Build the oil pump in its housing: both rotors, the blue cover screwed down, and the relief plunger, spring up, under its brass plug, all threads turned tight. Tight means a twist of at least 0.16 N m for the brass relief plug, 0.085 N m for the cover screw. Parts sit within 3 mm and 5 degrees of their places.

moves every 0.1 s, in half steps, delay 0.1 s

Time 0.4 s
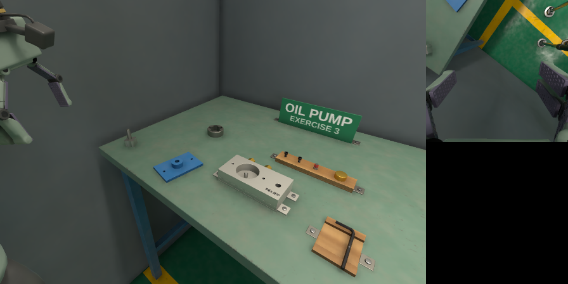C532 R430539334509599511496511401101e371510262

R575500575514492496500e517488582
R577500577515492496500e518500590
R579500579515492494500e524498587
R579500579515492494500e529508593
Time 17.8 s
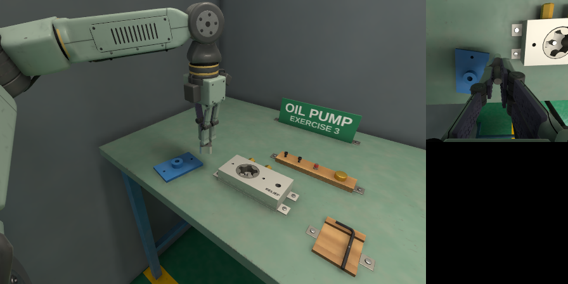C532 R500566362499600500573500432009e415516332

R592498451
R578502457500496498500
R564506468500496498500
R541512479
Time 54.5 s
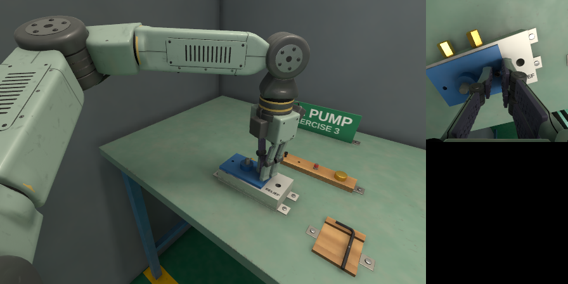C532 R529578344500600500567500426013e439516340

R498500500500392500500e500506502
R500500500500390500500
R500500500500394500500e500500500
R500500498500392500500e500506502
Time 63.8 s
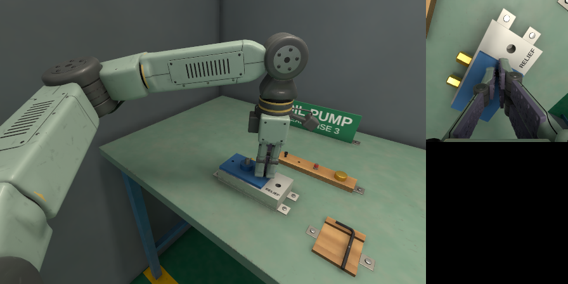C532 R530578344500600500461500408004e440530344

R502502500500608502500
R502502500500608502500
R502502498500610500500e504506501
R502502498500610500500e495482497
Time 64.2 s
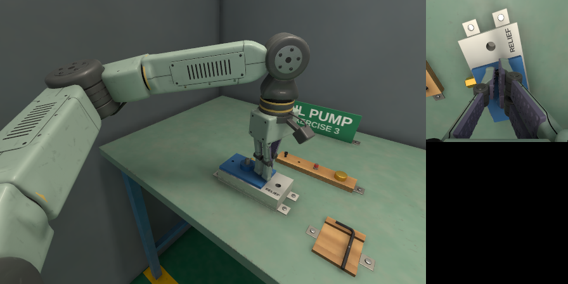C532 R530578344500600500406500465004e441532345

R500502498500608500500
R500502498500606500500
R500502498500608500500
R500502498498608500500e498492498
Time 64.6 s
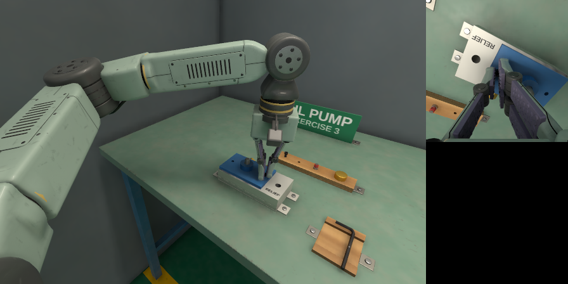C532 R530578344500600501414500552004e441532344

R500502500498608500500
R500502500500600500500
R500502500500586500510
R500502500500550500507
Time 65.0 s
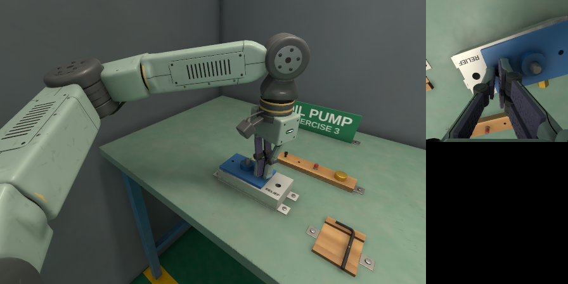C532 R530578343500600500464500593004e441532344

R500502500500518500500
hold
hold
hold
R500500500500468500500
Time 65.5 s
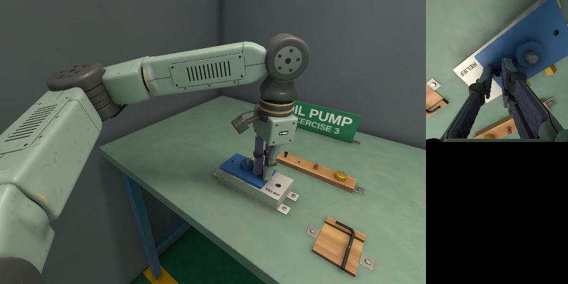C532 R530578343500600500478500598013e441533345

R500500500500434500500
R500500502500410500500
R500500502500396500500
R502498502500392500500
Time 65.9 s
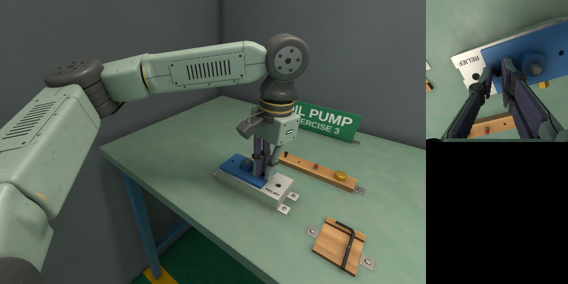C532 R530578344500600500426500567013e440529344

R500500500500392500500
R500500502502392500500
R500500502500390500500
R500500500500390498500
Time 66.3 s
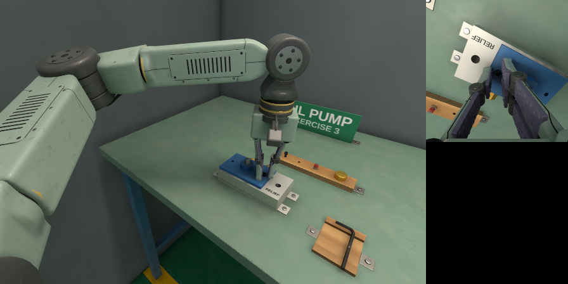C532 R530578344499600500400499503013e440524343

R498500500500392498500e495468491
R498498500500392500500
R500500502500390500500
R500500500500390500500
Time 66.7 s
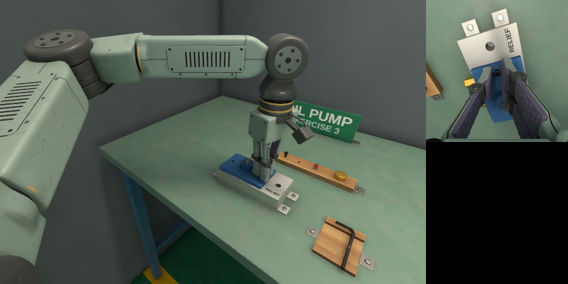C532 R530578344500600500428500430013e439517341

R498500500500390500500e499488496
R498500500500394500500e498502500
R500500500500390500500
R500500500500390500500e500502500
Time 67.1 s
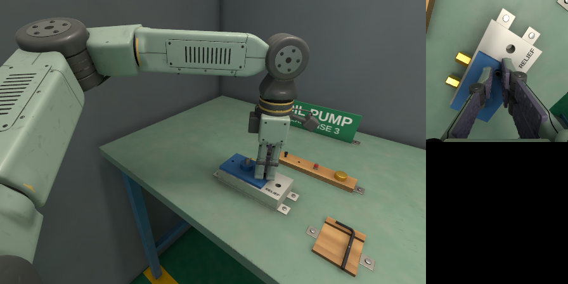C532 R529578344500600500502500400013e439515340

R500498500502392500500e498508502
R500502500500390500500e498500500
R500500498500392500500e498506502
R500500498500394500500
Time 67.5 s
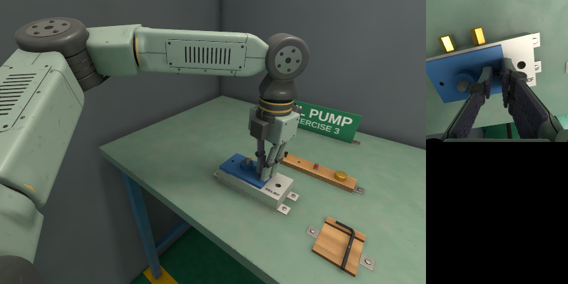C532 R529578344500600500574500432013e439516340

R500500500500390500500e500502500
R500498500500392500500e498506502
R500500498500392500500
R500500498500390500500e500502500
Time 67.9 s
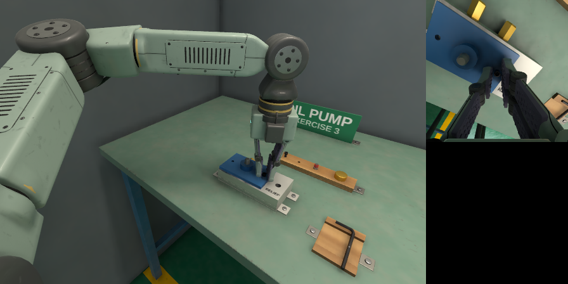C532 R529578344500600500600500506013e439515340

R500500500500394500500e500506502
R500502500500416500500
R500500500500440500500
R500500500500466500500
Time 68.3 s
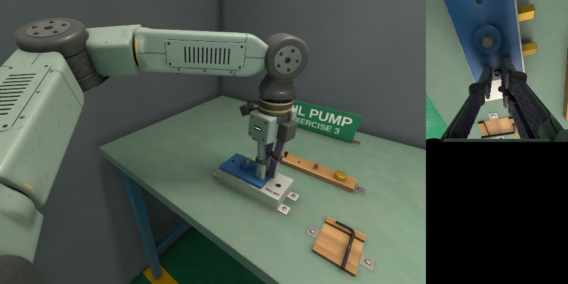C532 R529578344500600500573500569013e439514340

hold
R500500500
hold
hold
hold
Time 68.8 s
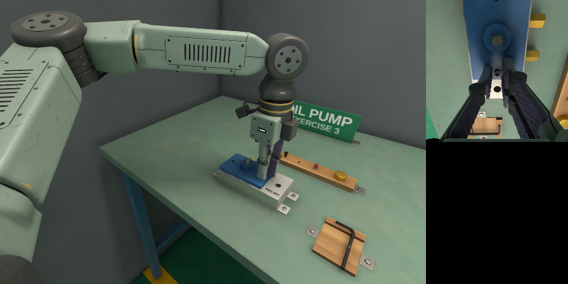C532 R529578344500600500566500575013e439514340

R500500500500514500487
R500500500500534500500
R498500500500562500500
R498500500500588500500e500532510
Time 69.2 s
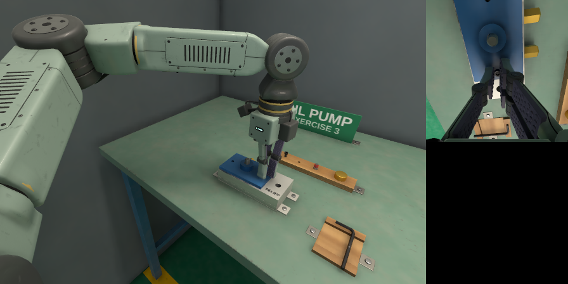C532 R529578344500600500583500556006e439516340

R500500502500602500500
R500502502500602500500
R500502502500602500500
R500502502500604500500
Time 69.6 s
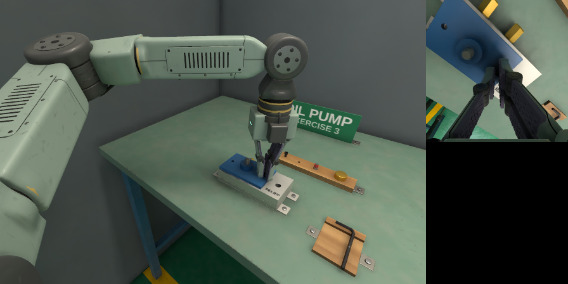C532 R529578344500600500599500484004e439522342

R500500502500604500500
R500500502500602500500
R502502502500604500500
R502502502500602500500e503526506
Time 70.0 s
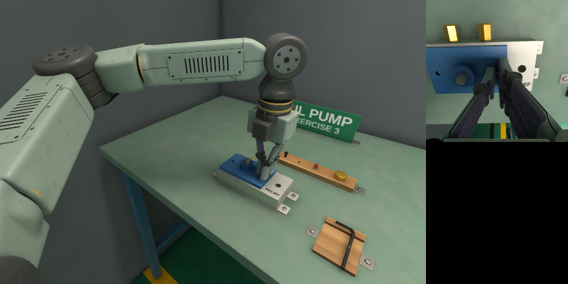C532 R529578344500600500560500420004e439527343

R502502502500602500500
R502500502500604500500
R502500500500606500500
R502500500500602500500e504504501
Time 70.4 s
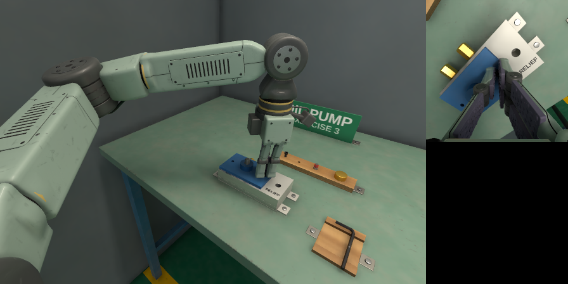C532 R529578344500600500486500401004e440531344

R502500500500600500500e500488498
R502500500500602500500
R502500500500602500500
R502500500500604500500
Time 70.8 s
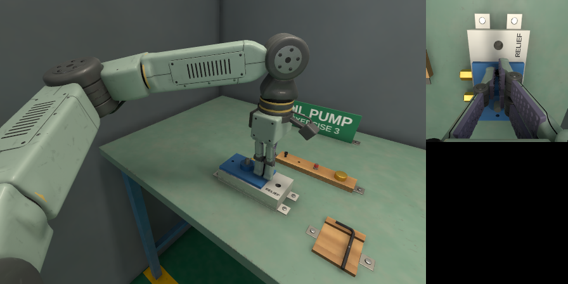C532 R530578344500600500416499446004e441531344

R502500500500604500500e498490498
R502500498500602500500e493482497
R500500498500604500500
R500500498500604500500
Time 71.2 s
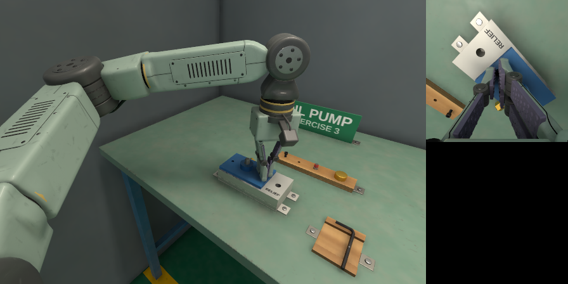C532 R530578344500600500400500510004e441530344

R500500498500604500500
R500500500500600500500e493486497
R500500500500596500500
R500500500500580500510
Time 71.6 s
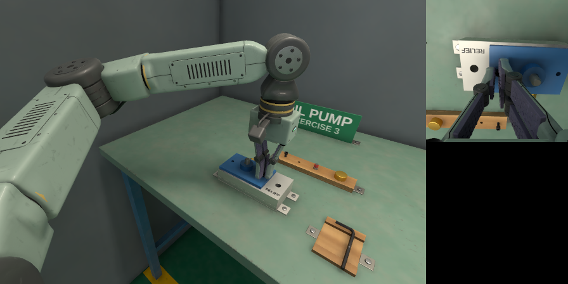C532 R530578344500600500434500575004e440530344

R500500500500548500507
hold
hold
hold
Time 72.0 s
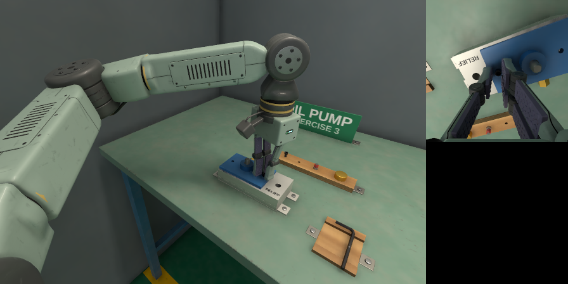C532 R530578343500600500451500587013e441531344

hold
R500484500500488500503
R500470500500470500500
R500476500500438500500
R500492500500410500500
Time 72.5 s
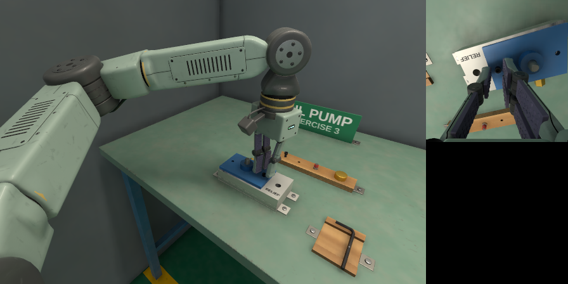C532 R530574343500600500431500572016e441528344

R500500502500398500500
R502500502500394498500
R502500502500394498500
R500500502500394500500
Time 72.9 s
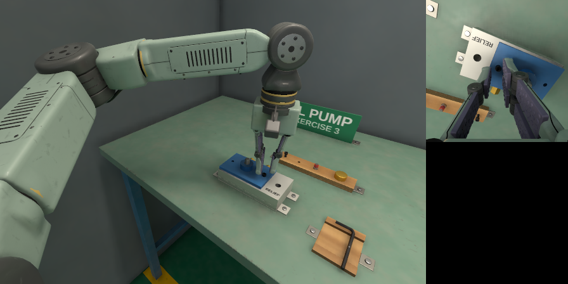C532 R530574344500600500401500514016e440523343

R500500502500392500500
R502500502500396500500
R500500502500394500500
R500500502500396500500
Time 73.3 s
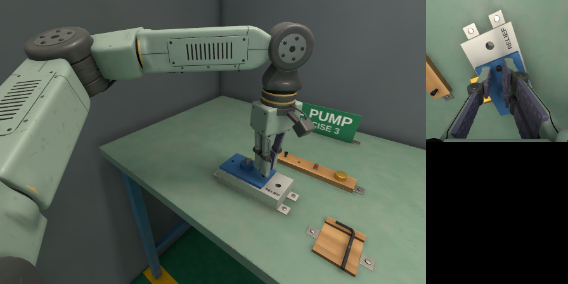C532 R530574344500600500421500439016e440517341

R500500502500392500500e497490496
R502500502500392498500e500498500
R502500502500394500500e500494498
R500500502502398500500e500506502
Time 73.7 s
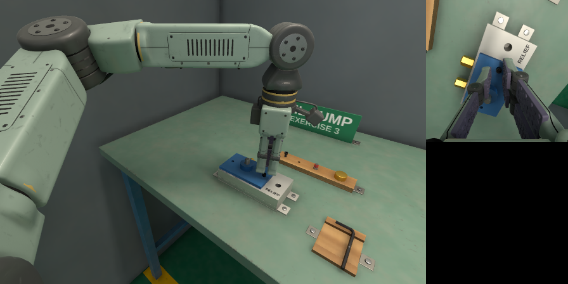C532 R531574345500600500487500401016e440514340

R500500500502410500500
R500502502500430500500
R500512502500450500500
R502522500500468500500
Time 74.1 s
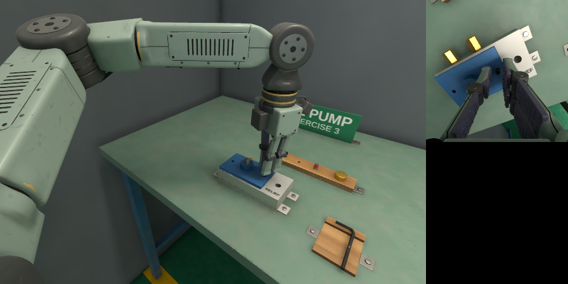C532 R531574345500600500546500411016e440514340

R500522500500480500500
R500512500500490500500
R500506500500496500500
hold
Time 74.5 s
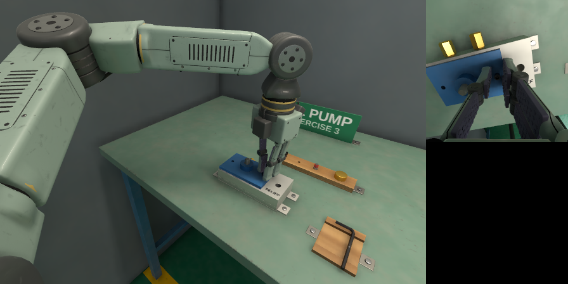C532 R531578345500600500557500418016e441514340

hold
hold
R500500498500514500484
R500500498500532500500
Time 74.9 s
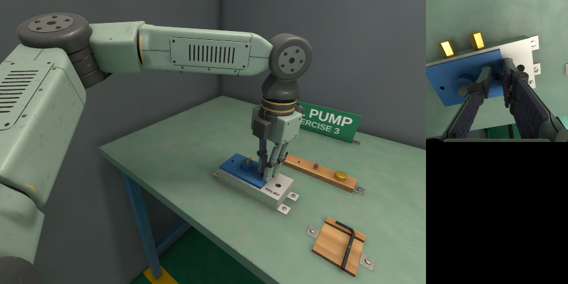C532 R531578345500600500554500416015e441514340

R502500498500552500500
R502500498500568500500
R501500496500576500500
R499500496500578500500
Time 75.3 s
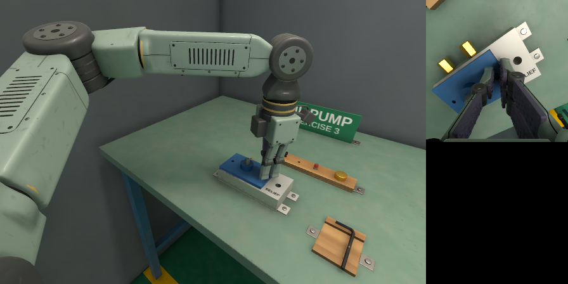C532 R531578344500600500511501401008e441518341

R499500496498578500500
R499500496498576500500
R499500496500574500500
R497500496500576500500
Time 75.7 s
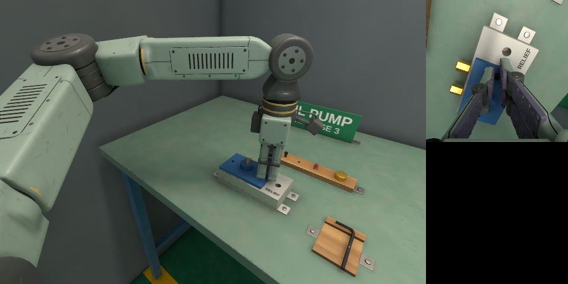C532 R531578343500600500455500411008e441522342

R497500496500576500500
R497500496500578500500
R498500498500576500500
R496500499500576500500
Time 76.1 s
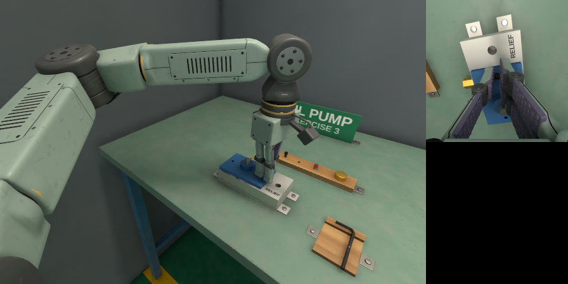C532 R530578343500600500414500449007e440526343

R496500499500576500500
R496500499500576502500
R496500501500576502500
R496500501500574500500e501524504
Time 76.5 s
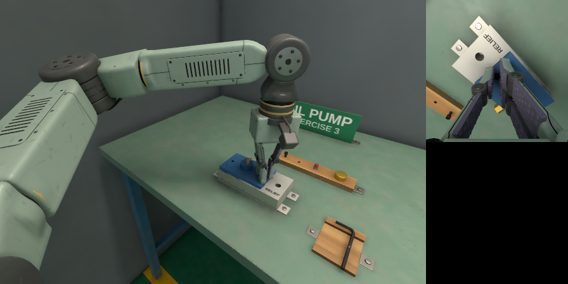C532 R529578342500600500401500510008e440529344

R498500500500560500500
R498500500500544500500
R500500500500524500500
R500500500
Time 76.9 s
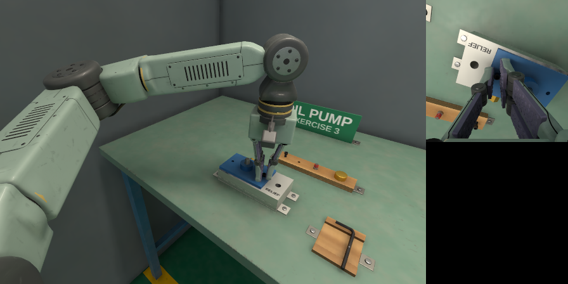C532 R529578342500600500407500537008e440532344

hold
hold
R500500500500500500510
R500500500500500500507
hold
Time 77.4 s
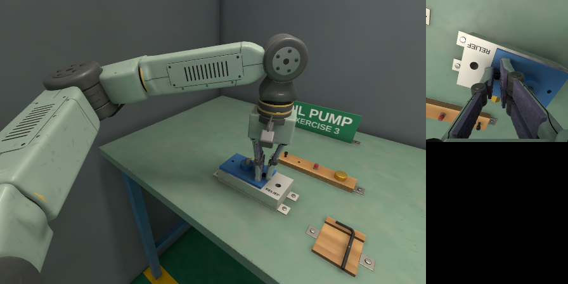C532 R529578342500600500407500537010e440532344

hold
hold
hold
R500472500e499458492
R503446504500498500500e502436488
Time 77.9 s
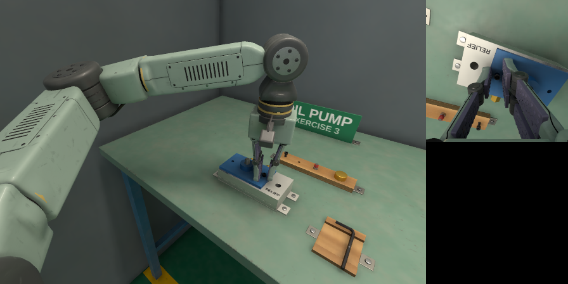C532 R529578342500600500407500537015e440529344

R515436518500486500500e517448491
R530446538498472500506e536466496
R545468558498464500500
R551488569500462500500
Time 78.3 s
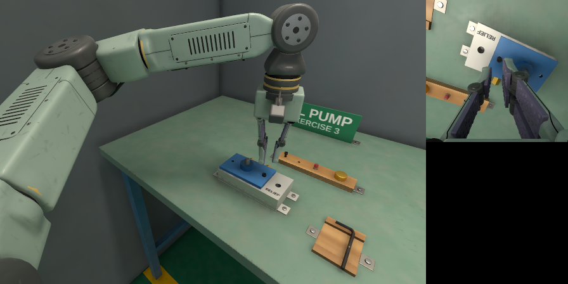C532 R533565348500600500403500524016e446520343

R554502573502462500500
R554508571502464500500
R553518569502464500500
R551530565502464500500
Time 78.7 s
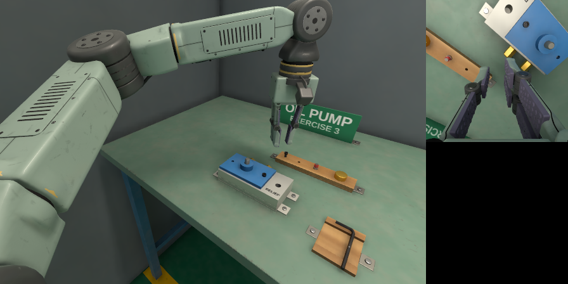C532 R545566363499600499400499496021e460521343

R541544552502466500500
R528554536502472498500
R515548520504478497500
R505536509502484500500
